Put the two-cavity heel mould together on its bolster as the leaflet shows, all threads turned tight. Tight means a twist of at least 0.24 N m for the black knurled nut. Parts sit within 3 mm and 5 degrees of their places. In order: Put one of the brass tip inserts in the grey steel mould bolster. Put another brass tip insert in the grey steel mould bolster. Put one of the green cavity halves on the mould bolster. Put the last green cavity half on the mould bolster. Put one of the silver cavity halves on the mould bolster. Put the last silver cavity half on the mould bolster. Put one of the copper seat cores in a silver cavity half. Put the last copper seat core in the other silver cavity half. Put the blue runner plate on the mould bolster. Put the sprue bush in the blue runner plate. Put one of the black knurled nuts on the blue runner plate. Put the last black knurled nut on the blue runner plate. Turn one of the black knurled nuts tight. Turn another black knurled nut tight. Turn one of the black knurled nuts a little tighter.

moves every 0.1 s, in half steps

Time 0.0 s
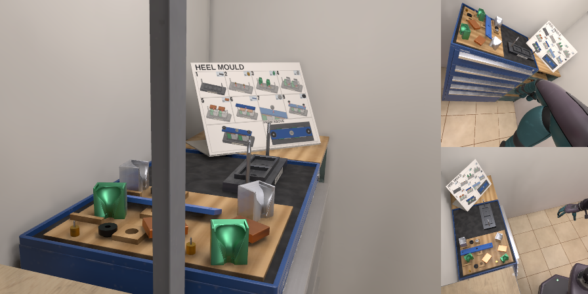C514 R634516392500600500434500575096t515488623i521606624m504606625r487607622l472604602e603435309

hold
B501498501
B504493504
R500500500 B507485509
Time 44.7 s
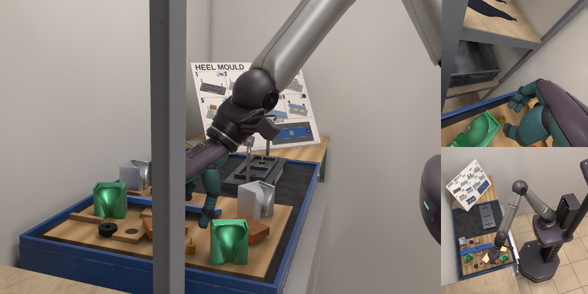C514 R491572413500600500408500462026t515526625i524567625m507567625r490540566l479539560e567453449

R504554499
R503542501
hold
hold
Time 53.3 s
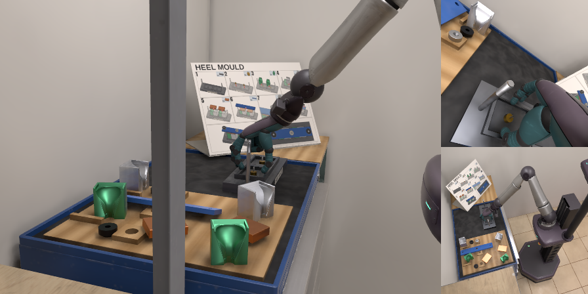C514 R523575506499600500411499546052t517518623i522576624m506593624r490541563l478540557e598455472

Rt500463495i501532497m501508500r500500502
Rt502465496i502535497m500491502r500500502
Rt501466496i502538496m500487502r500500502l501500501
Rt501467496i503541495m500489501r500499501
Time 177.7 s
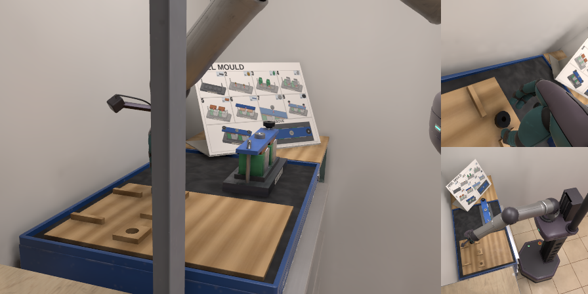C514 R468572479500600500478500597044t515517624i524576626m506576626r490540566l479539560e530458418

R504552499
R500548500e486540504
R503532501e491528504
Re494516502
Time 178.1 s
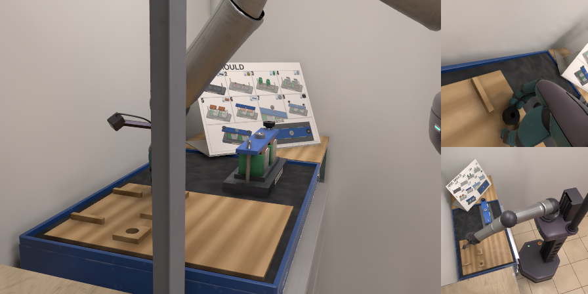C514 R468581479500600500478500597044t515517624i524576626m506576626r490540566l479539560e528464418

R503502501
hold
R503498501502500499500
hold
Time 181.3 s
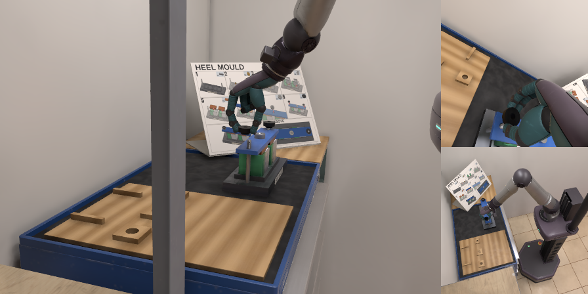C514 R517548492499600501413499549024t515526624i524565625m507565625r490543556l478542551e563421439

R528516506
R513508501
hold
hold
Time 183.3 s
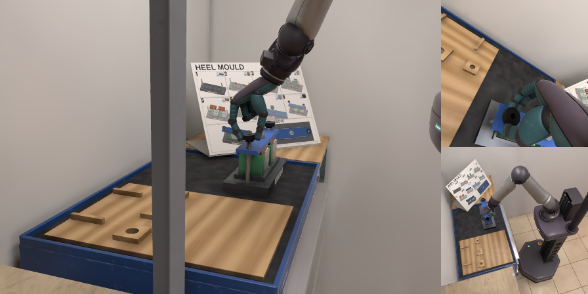C514 R518552493507600495411508545024t515526624i524565625m507565625r490543556l478542551e565423447

R507500496512502518500e496502498
R505502497509500513500e492504496
hold
hold
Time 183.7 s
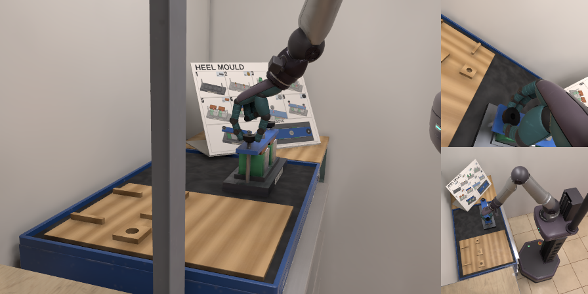C514 R518552493500600500411500546024t515526624i524565625m507565625r490543556l478542551e565423447

hold
hold
Rt504532488
hold
hold
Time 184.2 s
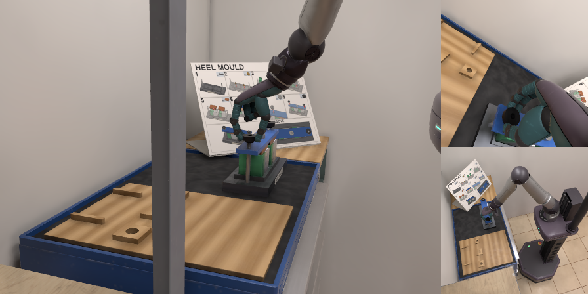C514 R518552493500600500411500546024t516526624i524565625m507565625r490543556l478542551e565423447

hold
R501508497
R502516499
R502516499
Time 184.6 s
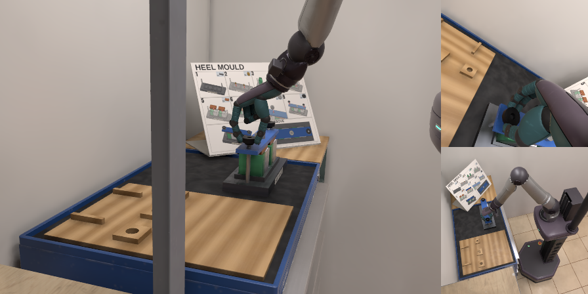C514 R518554493499600500411500546024t516526624i524565625m507565625r490543556l478542551e564424447

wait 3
Rt502525492i498487496m499488495
Rt501509498i499496499m500496499
Rt500499500i500501500m500501500
Rt500497500i500503500m501503500
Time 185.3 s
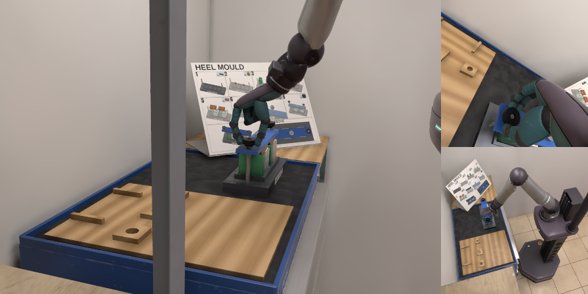C514 R518555493499600500411500546026t516525624i524566626m506566626r490543556l478542551e563425447

Rt500495500i500505500m500505500
Rt500491500i500511500m500510500r500498504l500499502
Rt499493500i500508500r500499503l501497503
Rt499497500m500505500r500498507l501498505
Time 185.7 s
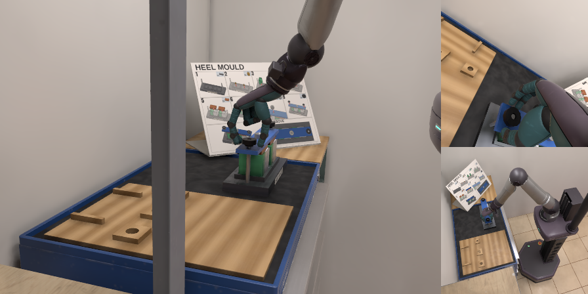C514 R518555493500600500411500546041t516518624i524574626m506574626r490542558l478541553e563425447

Rr500500504l500499503
Rt500501500m500499500r500500504l500500502
R502496499r500500502l500500502
R502484499r500500502l501499502
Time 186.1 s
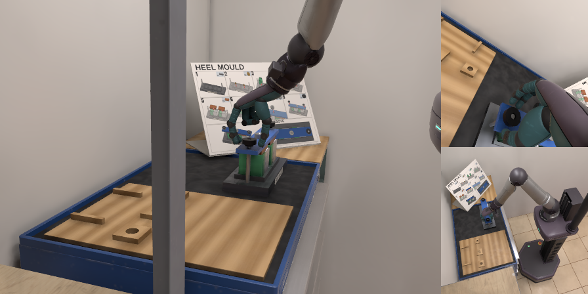C514 R518555493500600500411500546045t515517624i524576626m506576626r490541564l478539557e563425447

R502470499r500500502l501500502
R504460499l501500502
R504460499r500499501
R502472499
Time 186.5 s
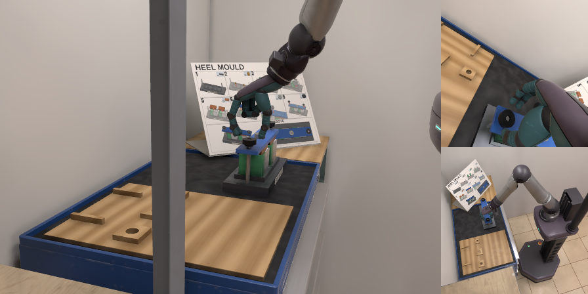C514 R519549493499600500411500546044t515517624i524576626m506576626r490541566l479539560e568421446

hold
hold
R503498501
hold
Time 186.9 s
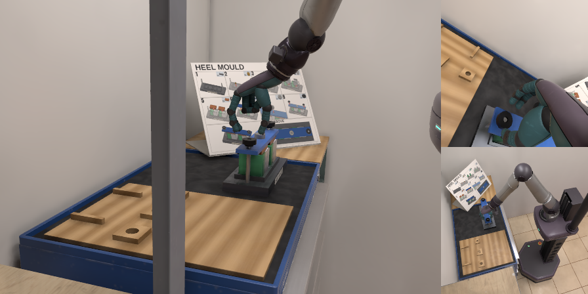C514 R518547493500600500411500546044t515517624i524576626m506576626r490540566l479539560e570420446

hold
hold
Rt515505501i500510500m500505501r500500501
Rt541528493i501531496m500525502r500500517l500499504
Rt551549477i502554481m499548496r497527548l496507529
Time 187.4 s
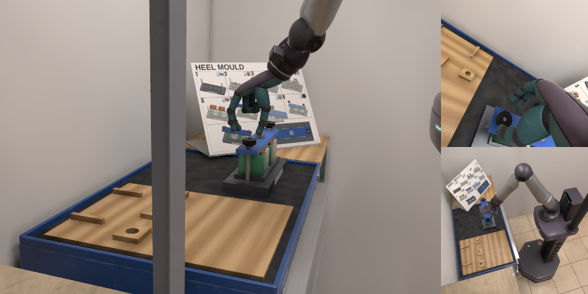C514 R518547493500600500411500546048t534524625i525589625m507585627r490539570l479538561e570420446

Rt535564461i502549476m498562481r491578546l488542544
Rt497564455i501534477r493597514l478576524
Rt485541470i500514488r496575483l483570499
Rt490517487m499509492r501525488l494535488
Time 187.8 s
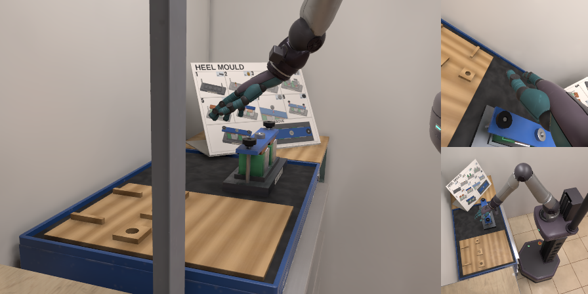C514 R518547493500600500411500546034t565594582i527640601m505644611r482625613l461596604e570420446

Rt498500501i497490510m499498501r501504497l499511491
Rt499485510i491462526m499462517r501478513l501496503
Rt489471513i490430528m500413505r504429509l508462512
Rt477459507i495422514m502408468r506408474l516429494
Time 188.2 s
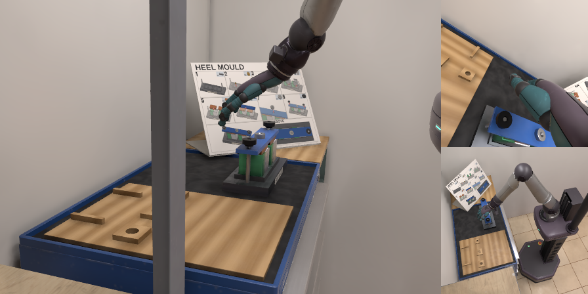C514 R518547493500600500411500546000t554588586i517604624m503603625r484608618l461604600e570420446

Rt469459496i499448502m503441450r506433453l516435467
Rr503475455l505465458
Rt487483496l505492473
Rt494496495i501496499m500499497l503500491
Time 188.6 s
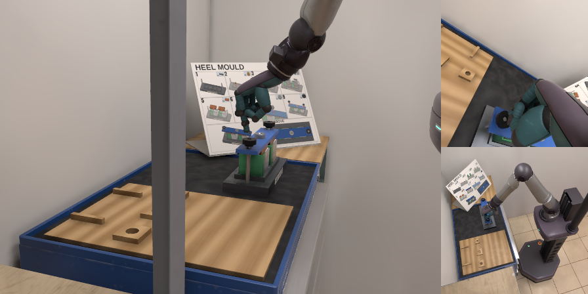C514 R518547493500600500411500546000t524547583i516553626m506544575r490541568l477539563e570420446

R503500498501500502500t498498498i501496499r500500498l501500497
R513502491504500509500t498498499i501496499r500500499
R526506485510500519500t498498499
R539514479515500531500t499499499
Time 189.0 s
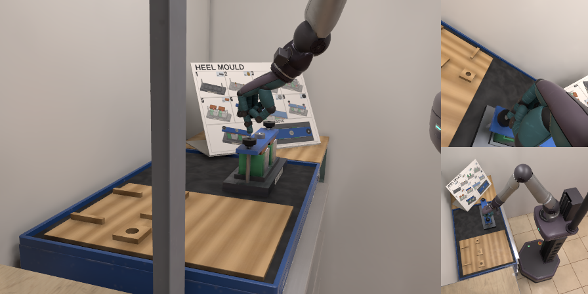C514 R519548492497600501411497546000t522545581i517549625m506543575r490540566l478539560e568420444

R546524482520502534500
R540534488516502528500
R524538496511502517500
R504528502506500508500
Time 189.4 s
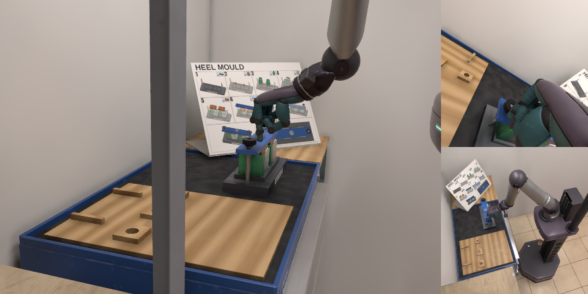C514 R525553490478597511414476545000t521544580i518548625m506543575r490540566l478539560e559427446

R487514506
R475504495
R470500484
R463500481i499503501
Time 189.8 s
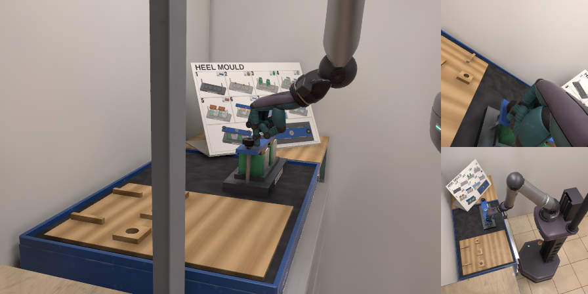C514 R522555489477597512414474545000t521544580i518544623m506543575r490540566l478539560e556429446

R458498491
R462498508
R475498524i499506502
R491500534i499507502
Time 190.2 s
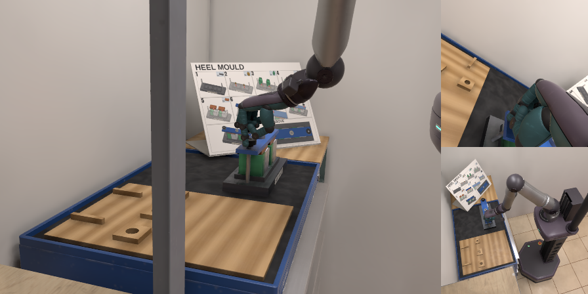C514 R516555488477597512414474544000t521544580i518544623m506543575r490540566l478539560e555430444

R505500544
R521500546i499506502
R536500543i498506502
R543498529i499502500
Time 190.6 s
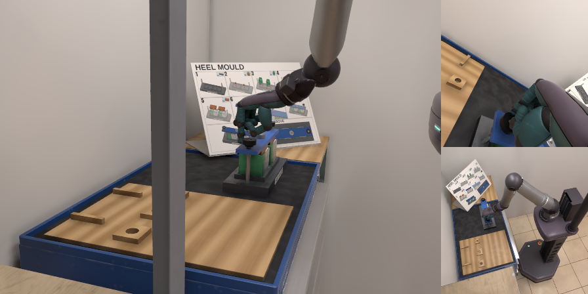C514 R516555495477596512414474544000t521544580i517553626m506543575r490540566l478539560e556431449

R542498513i499500500
R535498491i500498500
R530500476i500498499
R516500463i500498499e493496483
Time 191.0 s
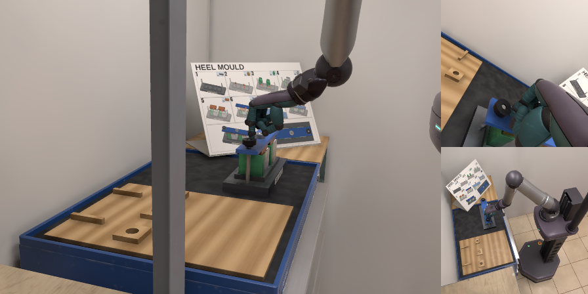C514 R523555497477597512414474545000t521544580i516554626m506543575r490540566l478539560e558430451

R504500455i500496499e488496474
R486500449i501494499
R466500445i501493498
R448500450
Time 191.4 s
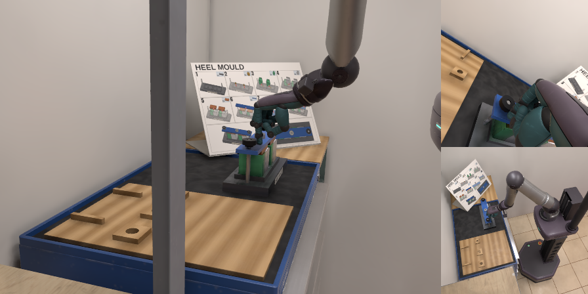C514 R524555491477597512415474546000t521544580i518544623m506543575r490540566l478539560e557430447

R447500478i500499500
R462500508
R478500524i500501500
R493500533
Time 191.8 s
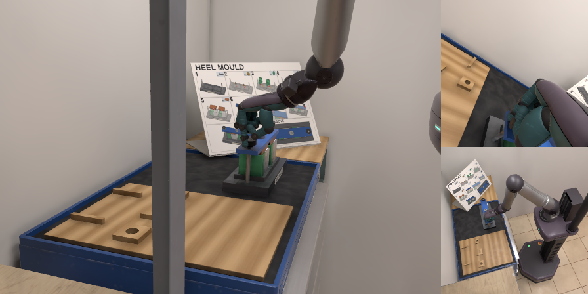C514 R516555489477597512414474544000t521544580i518544623m506543575r490540566l478539560e555430444

R506500542i500502501
R520500544i499505502
R535500546i499503501
R544500534
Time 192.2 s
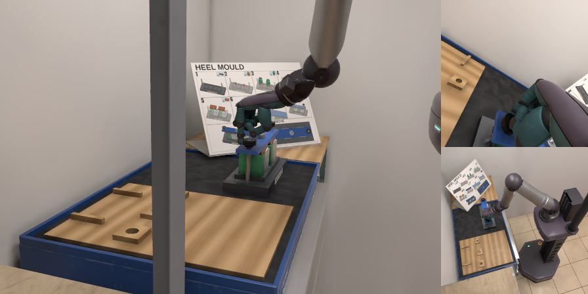C514 R515555494477597512414474544000t521544580i517552626m506543575r490540566l478539560e556431449

R543498515i500496499
R538498492
R528498474i501496499
R518500462i501496499
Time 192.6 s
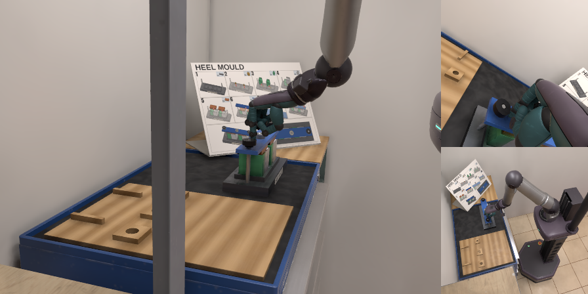C514 R523555497477596512414474545000t521544580i517551626m506543575r490540566l478539560e558431451

R506500455i501494498
R496500462
R492500474
Ri500501500
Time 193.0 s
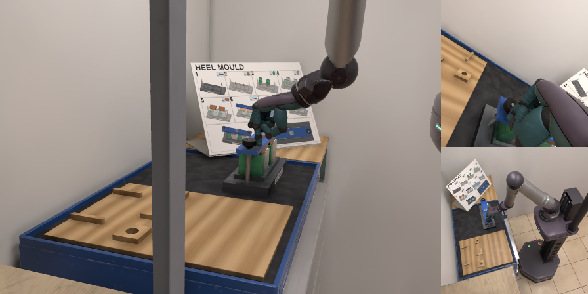C514 R524555491477597512414474545000t521544580i518543623m506543575r490540566l478539560e557430448

hold
hold
R490500488i499503502
R477500479i499504502
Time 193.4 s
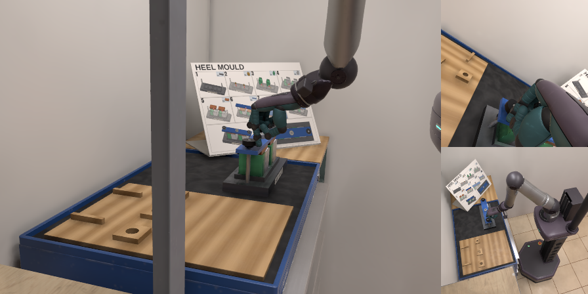C514 R523555490477597512414474545000t521544580i518542622m506543575r490540566l478539560e557430448

R465498480i499505502
R461498492
R467498508i499506502
R478500522
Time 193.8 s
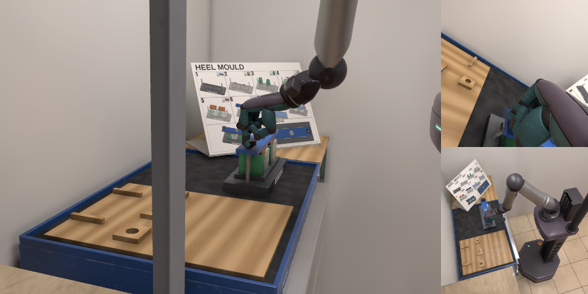C514 R517555488477597512414474544000t521544580i518546624m506543575r490540566l478539560e555430445

R493500533
R507500543
R521500546i499504501
R533500543i499501500e509506525
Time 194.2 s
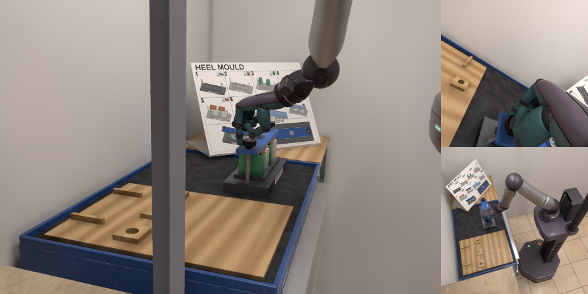C514 R515555494477597512414474544000t521544580i517553626m506543575r490540566l478539560e556431448

R540498529i500497499e508504519
R542498513i500497499
R538500492i500497499
R530500476
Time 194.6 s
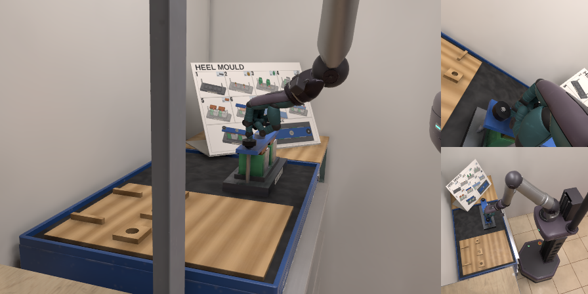C514 R522555498477597512414474544000t521544580i516552625m506543575r490540566l478539560e557431451

R518500462i500496499
R502498456i501494498
R484500451i501493497
R466500448i501493498
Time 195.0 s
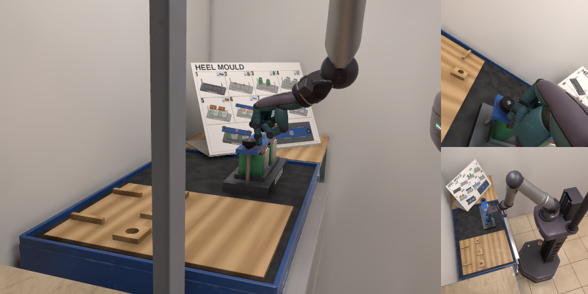C514 R524555492477597512415474545000t521544580i518544622m506543575r490540566l478539560e557430449

R456500466
R458500487i499500500
R467500508i500501500
R479498523i500503501
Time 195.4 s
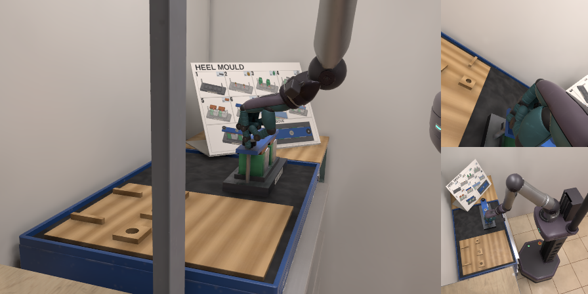C514 R517556488477597512414474544000t521544580i518543622m506543575r490540566l478539560e555430445

R493498533i499503501
R505498540
R521500546i499503501
R536500548i500502501
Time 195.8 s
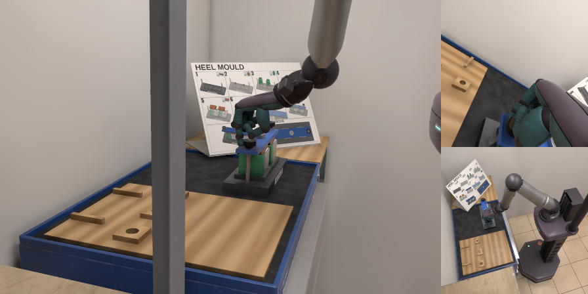C514 R515556493477596512414474544000t521544580i517550625m506543575r490540566l478539560e556431448

R544500534i500498500
R543500515
R538498492
R528498474i501496499
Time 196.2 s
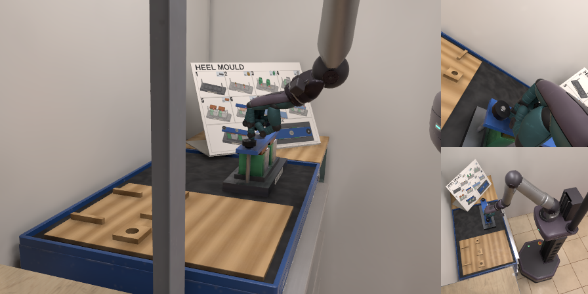C514 R521556498477597512414474545000t521544580i517550625m506543575r490540566l478539560e558431452

R517500460
R502500453
R484500451
R469500456
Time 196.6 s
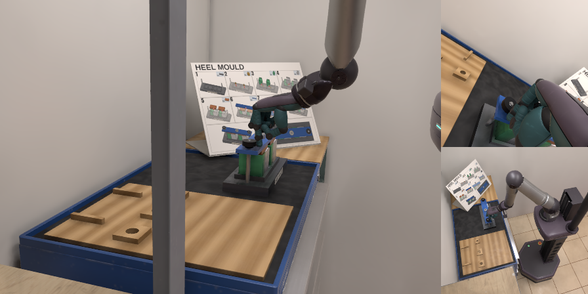C514 R524556493477597512415474545000t521544580i518544623m506543575r490540566l478539560e557430449

R461498473i499503501
R460498490i499504501
R465498509i499505502
R478500522i499503501
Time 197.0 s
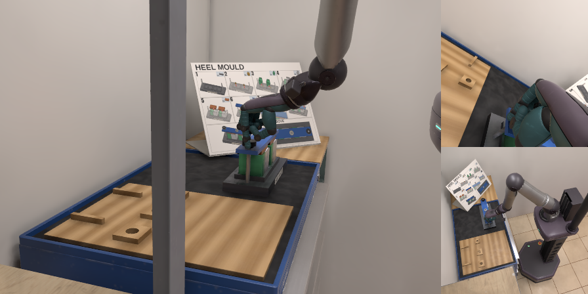C514 R517556488477597512414474544000t521544580i518544623m506543575r490540566l478539560e556430446

R491498534i499505502
R504498543e503508519
R519498547i499504501e507508524
R532500541
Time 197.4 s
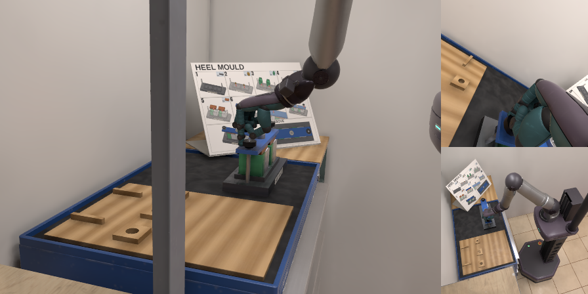C514 R515556494477597512414474544000t521544580i517551625m506543575r490540566l478539560e556431449

R540500529
R542500513
R539500491
R531500475i500498500
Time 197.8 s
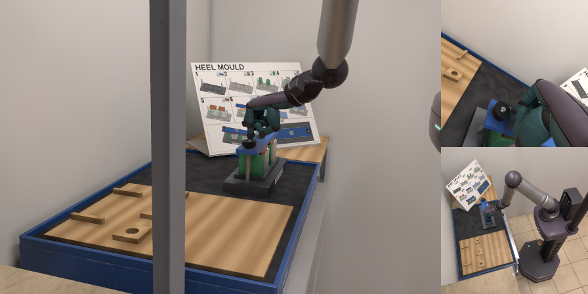C514 R522556498477597512414474545000t521544580i517550625m506543575r490540566l478539560e558431452

R519500459
R505500453i500497499
R496500462i500498499
Ri500499500
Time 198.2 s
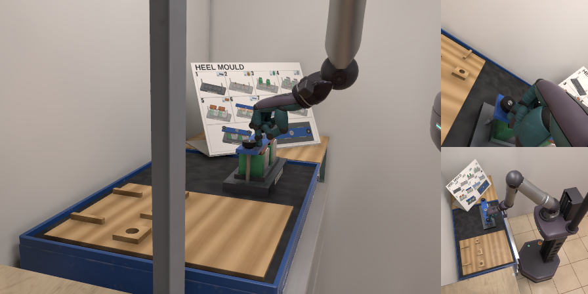C514 R525556492477597512415474545000t521544580i518545623m506543575r490540566l478539560e558430450

R495498489
hold
hold
R490498488
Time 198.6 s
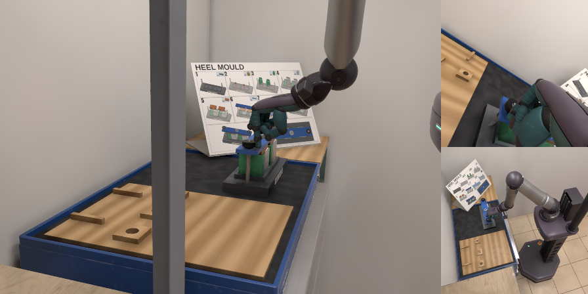C514 R524556491477597512414474544000t521544580i518544623m506543575r490540566l478539560e557430449

R477498479i499505502
R466498477
R461498488i499507502
R463498503i499507502
